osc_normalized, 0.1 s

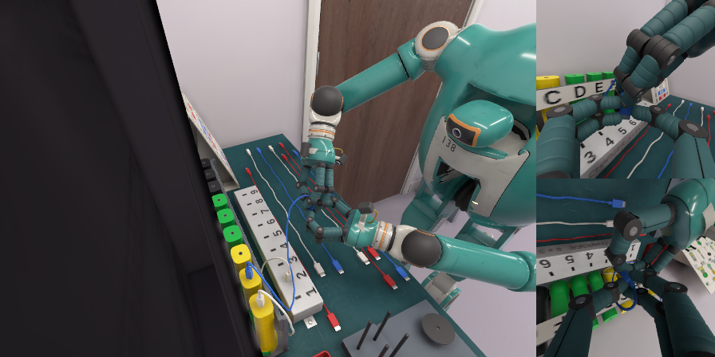R 536 -91 188, 48 47 -74, -13 87 47, 0, tips 0 -5 144, 12 12 146, -12 2 144. L 539 -87 165, 58 -82 0, -82 -58 2, 10, tips 0 15 129, 12 -12 130, -12 -11 131. Base. Camera 808 253 633, -34 -68 -65, -88 47 -4

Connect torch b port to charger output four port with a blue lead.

[0.000, 0.000, 0.000, 0.000, 0.000, 0.000, 1.00, 0.000, 0.000, 0.000, 0.000, 0.003, 0.006, 0.000, 0.000, 0.000, 0.000, 0.000, 0.000, 0.000, 0.000, 0.000, 1.00, 0.000, 0.022, 0.013, 0.000, -0.021, 0.012, 0.000, -0.017, 0.007, 0.000, 0.000, 0.000]
